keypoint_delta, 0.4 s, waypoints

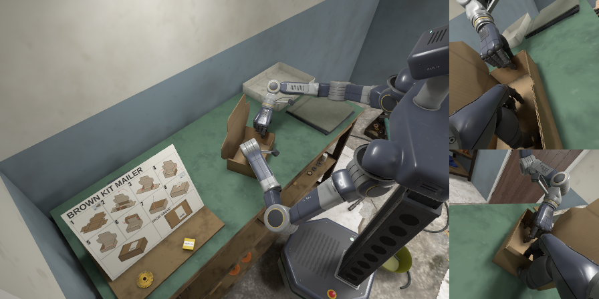R 182 957 967, -5 99 -11, -41 -12 -91, 2, tips 16 35 123, 16 58 124, 6 45 64, -10 42 57, -22 41 52. L 125 993 830, 0 100 0, -15 1 -99, 43, tips 15 -6 124, 15 -85 125, 7 -44 73, -10 -40 65, -21 -39 58. Base. Camera 1840, -1 74 67, 100 1 0

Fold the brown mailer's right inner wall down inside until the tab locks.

R495519490510499520514504527t501510496i502488496m500500500r500500499l500500499 L500514498501500504500501495t500498501i500499500m500500500r500500500l500500500 B500500500
